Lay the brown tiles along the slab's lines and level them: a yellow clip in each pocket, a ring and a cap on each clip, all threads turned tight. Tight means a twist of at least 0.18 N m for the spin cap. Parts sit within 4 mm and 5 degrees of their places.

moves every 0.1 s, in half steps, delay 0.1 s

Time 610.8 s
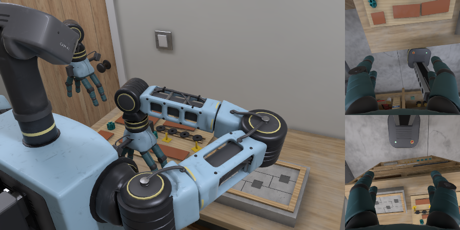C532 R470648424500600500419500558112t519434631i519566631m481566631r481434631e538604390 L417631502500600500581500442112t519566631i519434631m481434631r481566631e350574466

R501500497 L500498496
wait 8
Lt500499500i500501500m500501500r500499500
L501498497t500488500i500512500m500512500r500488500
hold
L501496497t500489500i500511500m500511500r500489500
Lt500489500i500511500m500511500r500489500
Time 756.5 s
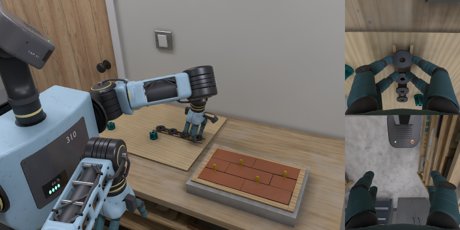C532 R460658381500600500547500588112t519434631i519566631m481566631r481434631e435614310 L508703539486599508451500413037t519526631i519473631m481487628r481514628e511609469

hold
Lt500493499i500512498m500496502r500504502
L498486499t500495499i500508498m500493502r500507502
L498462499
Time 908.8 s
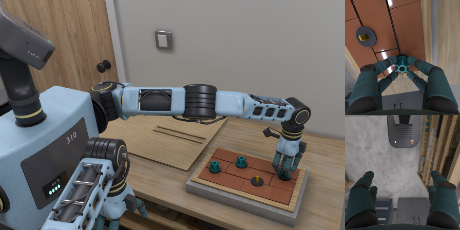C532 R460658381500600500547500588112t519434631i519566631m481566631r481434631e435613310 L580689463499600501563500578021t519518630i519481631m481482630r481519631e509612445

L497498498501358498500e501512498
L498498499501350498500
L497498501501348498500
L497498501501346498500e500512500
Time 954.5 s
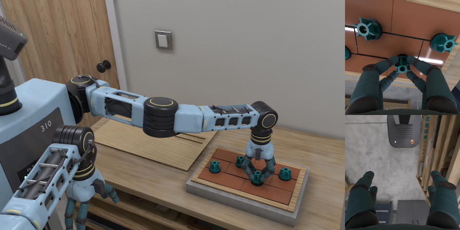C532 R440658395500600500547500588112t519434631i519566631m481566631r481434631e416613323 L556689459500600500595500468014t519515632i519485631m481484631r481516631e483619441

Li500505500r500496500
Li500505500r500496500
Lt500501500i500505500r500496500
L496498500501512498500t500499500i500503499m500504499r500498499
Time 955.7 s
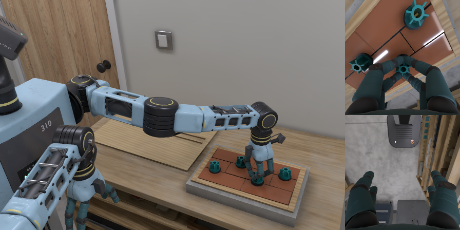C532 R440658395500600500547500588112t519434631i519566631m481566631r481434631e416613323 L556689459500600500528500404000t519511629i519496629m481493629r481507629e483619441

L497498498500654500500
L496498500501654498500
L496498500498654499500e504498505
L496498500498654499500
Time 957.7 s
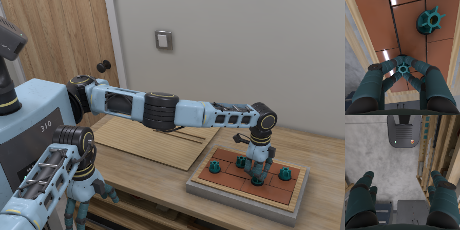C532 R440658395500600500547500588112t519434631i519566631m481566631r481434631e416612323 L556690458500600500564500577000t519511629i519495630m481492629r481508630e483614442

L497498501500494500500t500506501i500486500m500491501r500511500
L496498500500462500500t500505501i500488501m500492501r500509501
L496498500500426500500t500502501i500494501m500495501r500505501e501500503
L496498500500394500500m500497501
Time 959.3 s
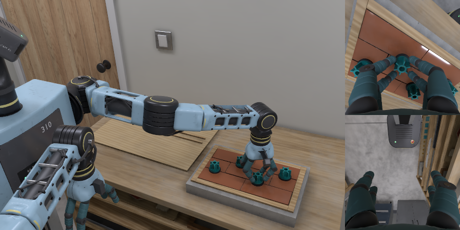C532 R440658395500600500547500588112t519434631i519566631m481566631r481434631e416613323 L556690459500600500401500485024t519520631i519480631m481480631r481520631e483617441

L497498501500346500500
L496498500500346500500e499502502
L496498500500346500500
L496498500500346500500
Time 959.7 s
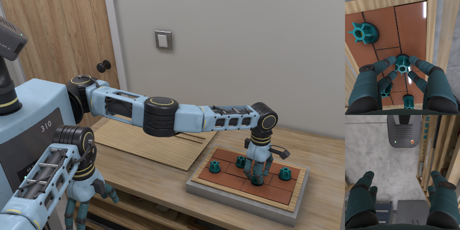C532 R440658395500600500547500588112t519434631i519566631m481566631r481434631e416612323 L556690459500600500449500414024t519520631i519480631m481480631r481520631e483618441

L497500501500346500500
L497498501500344500500e502504504
L497498501500344500500
L497496501501358498500
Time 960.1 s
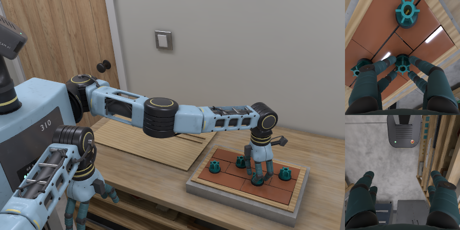C532 R440658395500600500547500588112t519434631i519566631m481566631r481434631e416612323 L556690459500600500536500407024t519520631i519480631m481480631r481520631e483619442

L496498500500380500500
L496498500500410500500t500495500i500504500m500504500r500496500
L497498498500440500500
L498498499500466500500t500494499i500504500m500504500
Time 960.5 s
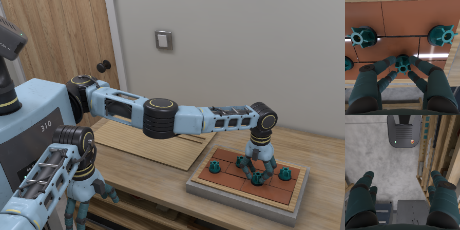C532 R440658395500600500547500588112t519434631i519566631m481566631r481434631e416612323 L556689459500600500589500455023t519519631i519480631m481481631r481519631e482620441

L498498499500484500500t500494499i500504500m500504500r500496500
L497498501t500495500i500504500m500504500r500496500
Lt500496500i500504500m500504500
Lt500496500i500504500m500504500r500496500
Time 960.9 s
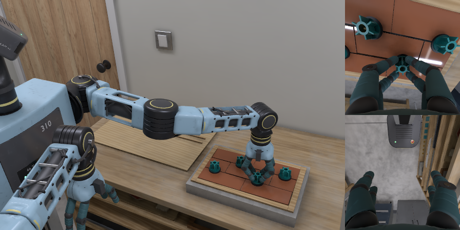C532 R440658395500600500547500588112t519434631i519566631m481566631r481434631e416612323 L556690458500600500595500469012t519513631i519484631m481485631r481515631e483620441

Lt500495500i500504500m500504500r500496500
L497498501500508500500i500504500m500504500e501492505
L497498501500544500500t500496500i500504500m500504500r500496500
L496500500500588500500t500501500i500504500m500504500r500496500
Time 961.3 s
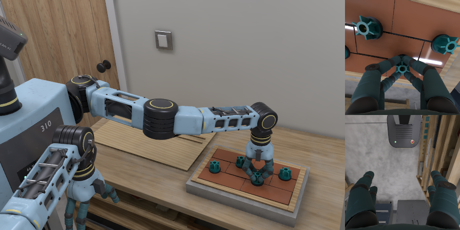C532 R440658395500600500547500588112t519434631i519566631m481566631r481434631e416612323 L556690459500600500595500469002t519507631i519489631m481490631r481510631e483620441

L496500500501620498500t500501500i500499500m500505500r500501500
L496500500501634498500t500498499i500502499m500501499r500499499e502498501
L497500501500638500500t500492497i500509496m500507496r500491496
L498500499500640500500t500487494i500519491m500516491r500481491
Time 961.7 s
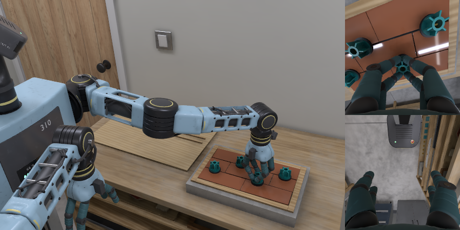C532 R440658395500600500547500588112t519434631i519566631m481566631r481434631e416612323 L556690459500600500562500422001t519507631i519490631m481494631r481511631e482619441

L497500501500640500500t500484491i500526485m500523486r500475486
L496498500500638500500e501496503
L496498500500638500500m500521487
L497498501500638500500m500520488
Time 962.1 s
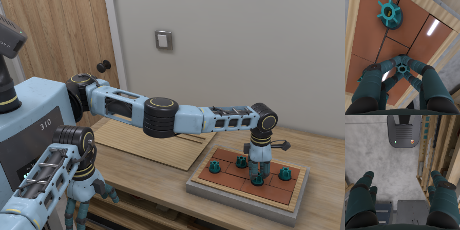C532 R440658395500600500547500588112t519434631i519566631m481566631r481434631e416612323 L556690458500600500487500401000t519504630i519491631m481496629r481508630e483619441

L497498501500640500500t499486493
L497498501500640500500e503494506
L496498500500638500500
L496498500500638500500
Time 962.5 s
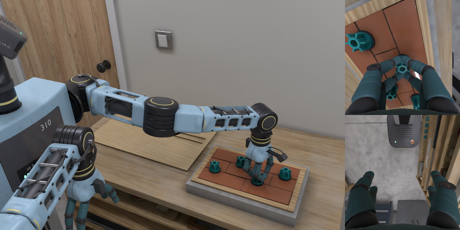C532 R440658395500600500547500588112t519434631i519566631m481566631r481434631e416612323 L556690459500600500420500441000t519504630i519491631m481495629r481508630e483618441

L496498500500638500500
L496498500500640500500e504496505
L496498500500640500500
L496498500500634500500
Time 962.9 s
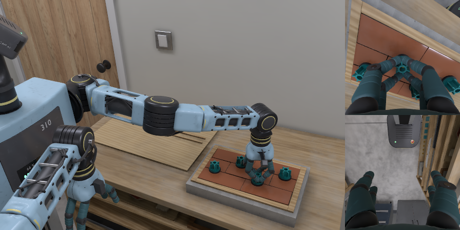C532 R440658395500600500547500588112t519434631i519566631m481566631r481434631e416612323 L556690459500600500401500516000t519504630i519491631m481495629r481508630e483617441

L496498500500610500500
L496498500500582500500
L496498500500560500500
L496498500500550500500
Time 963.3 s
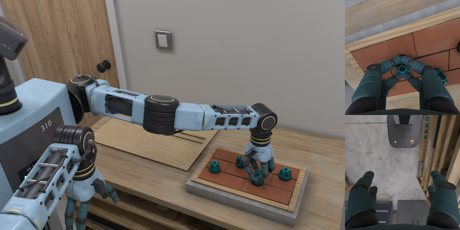C532 R440658395500600500547500588112t519434631i519566631m481566631r481434631e416612323 L556690459500600500433500574000t519504630i519491631m481495629r481508630e483617442

L496498500500548500500e506496506
L496498500500548500500
L496498500500548500500
L496498500500548500500
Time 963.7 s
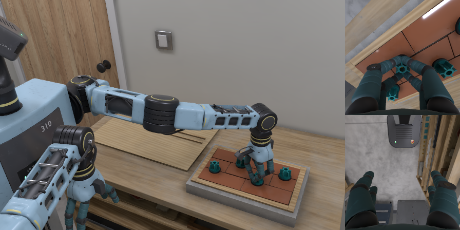C532 R440658395500600500547500588112t519434631i519566631m481566631r481434631e416613323 L556690459500600500457500591000t519504630i519491631m481495629r481508630e483616442

L496498500500548500500
L496498500500548500500
L496498500500548500500
L496498500500546500500
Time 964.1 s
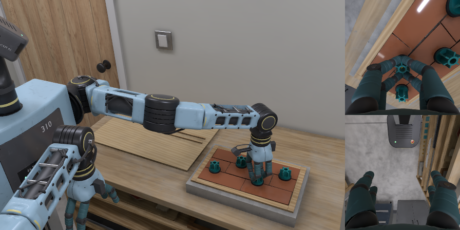C532 R440658395500600500547500588112t519434631i519566631m481566631r481434631e416613323 L556690458500600500484501599000t519504630i519491631m481495629r481508630e483616442

L496498500500546500500
L496498500500548500500
L496498500500548500500e502496504
L496498500501548498500
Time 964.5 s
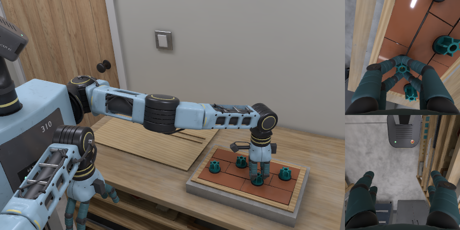C532 R440658395500600500547500588112t519434631i519566631m481566631r481434631e416613323 L556690458500600499511501599000t519504630i519491631m481496629r481508630e483616442

L496498500501548498500m500519489
L496498500500548500500
L496498500500548500500
L496498500500548500500
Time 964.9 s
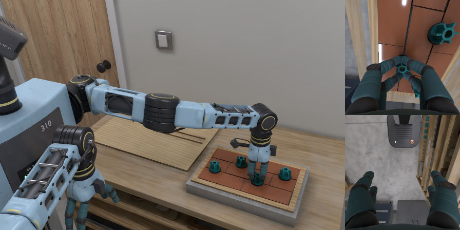C532 R440658395500600500547500588112t519434631i519566631m481566631r481434631e416612323 L556690458500600500538500592000t519504630i519491631m481496629r481509630e483615442

L495498501500540500500
L495498501500530500500i500527484m500517490
L495498501500522500500
L496498500500496500500
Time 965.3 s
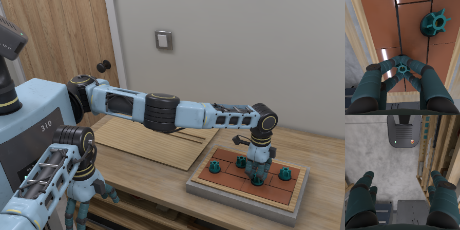C532 R441658395500600500547500588112t519434631i519566631m481566631r481434631e416612323 L556690458500600499558501582000t520503630i519490631m481497629r481510631e483615443

hold
Lt498488493m500515491r500475486
Lr500474485
hold
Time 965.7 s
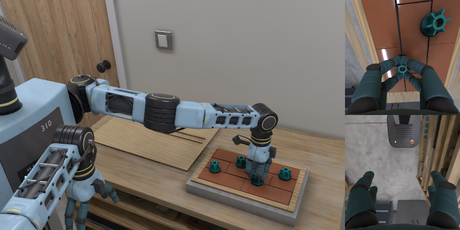C532 R440658395500600500547500588112t519434631i519566631m481566631r481434631e416612323 L556690458500600499557501583000t519503630i519491631m481497629r481509631e483616443

L496498500500502500500
L496498500500508500500
L496498500500514500500
L496498500501520498500
L496498500500498500500
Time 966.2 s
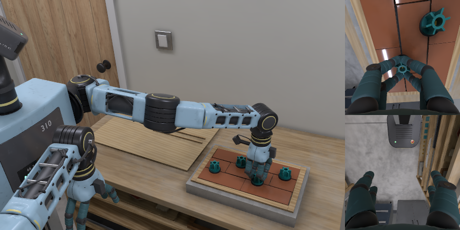C532 R441658395500600500547500588112t519434631i519566631m481566631r481434631e416612323 L556690458500600499559501581000t520503629i519490631m481497629r481510631e484616443

hold
hold
hold
hold
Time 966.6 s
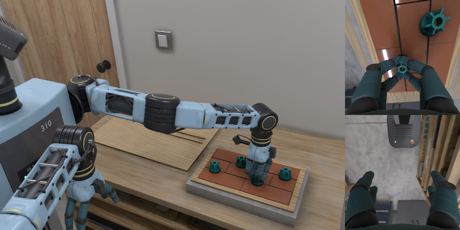C532 R440658395500600500547500588112t519434631i519566631m481566631r481434631e416612323 L556690458500600499558501581000t519503629i519490631m481497629r481509631e484616443

Lt499490495i501523487m501513493r501479489
Lt500496498i500509496m500505498r500492497
Lt500501500i500499500m500499500r500501500
Lt500503500i500497500m500497500r500503500
Lt500505500i500495500m500495500r500505500
Lt499515501i500489500m500485501r500511500
Lt499517501i500491500m500482502r500511500
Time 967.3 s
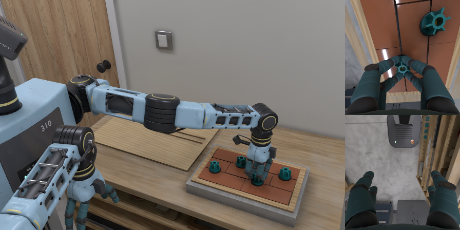C532 R440658395500600500547500588112t519434631i519566631m481566631r481434631e416612323 L556690458500600499558501581003t520506629i519487631m481496628r481513631e484616443

Lt499517501i500496500m500480502r500504500
Lt499512500m500483502
Lt500501500m500490501
Lt500496501m500501501
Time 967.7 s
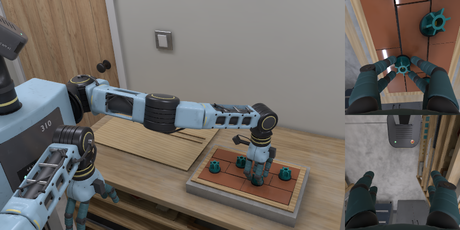C532 R440658395500600500547500588112t519434631i519566631m481566631r481434631e416612323 L556690458499600499558501581028t519525630i519481631m481476631r481520631e484616443

Lm500506500
Lt500496500
Lt500498500m500504500
L497494501t500504500i500495500m500496500r500505500
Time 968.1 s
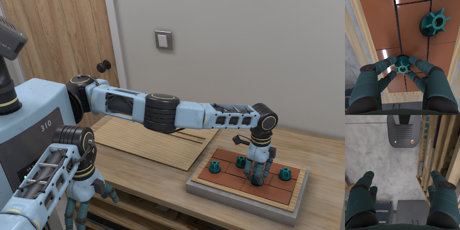C532 R440658395500600500547500588112t519434631i519566631m481566631r481434631e416612323 L556690458499600499558501581023t519520631i519481631m481480631r481519631e484616443

L497478501t500514500i500486500m500487500r500514500
L497458501
L496440500
L496430500
